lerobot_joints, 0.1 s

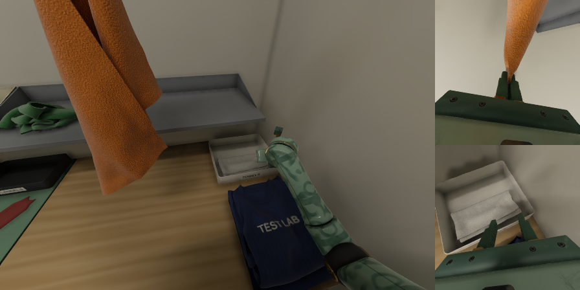R joints 33 13 -22 104 33 -108 -123, 589 -216 166, 66 -14 -73, -6 -99 14, 44. L joints 112 46 -33 100 130 -98 47, 419 173 733, 60 -75 -27, 78 62 0, 3. Torso joints 362. Base. Head 0 40. Camera 143 0 608, 76 0 -64, 0 -100 0
{"right_j1.pos": 33.5, "right_j2.pos": 13.1, "right_j3.pos": -22.2, "right_j4.pos": 103.9, "right_j5.pos": 33.3, "right_j6.pos": -107.8, "right_j7.pos": -123.4, "right_grip.pos": 40, "left_j1.pos": 112.5, "left_j2.pos": 45.8, "left_j3.pos": -33.0, "left_j4.pos": 99.9, "left_j5.pos": 130.0, "left_j6.pos": -97.9, "left_j7.pos": 47.0, "left_grip.pos": 3, "t1.pos": 361.8, "forward.pos": 0.0, "left.pos": 0.0, "turn_left.pos": 0.0, "pan.pos": 0.0, "tilt.pos": 40.1}

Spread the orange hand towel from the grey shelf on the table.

{"right_j1.pos": 33.5, "right_j2.pos": 13.1, "right_j3.pos": -22.2, "right_j4.pos": 103.8, "right_j5.pos": 33.2, "right_j6.pos": -107.8, "right_j7.pos": -123.4, "right_grip.pos": 40, "left_j1.pos": 112.6, "left_j2.pos": 46.3, "left_j3.pos": -31.5, "left_j4.pos": 102.7, "left_j5.pos": 133.5, "left_j6.pos": -96.4, "left_j7.pos": 47.4, "left_grip.pos": 0, "t1.pos": 361.8, "forward.pos": -0.1, "left.pos": 0.2, "turn_left.pos": 0.0, "pan.pos": -0.1, "tilt.pos": 40.1}
